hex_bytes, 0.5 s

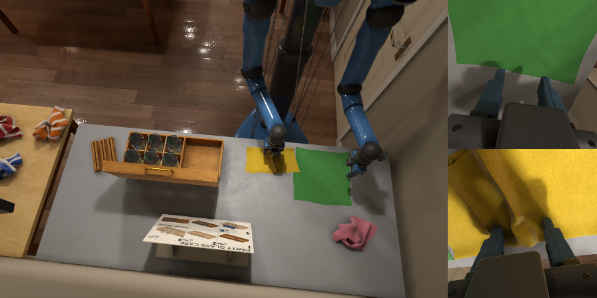R 242 1415 580, 0 100 1, -100 0 5, 56. L 587 1321 452, 0 100 0, 10 0 99, 48. Base. Camera 2255, 0 92 39, 100 0 0

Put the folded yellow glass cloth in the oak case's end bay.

80180081E8008008007D68008008008008008007C4800800800
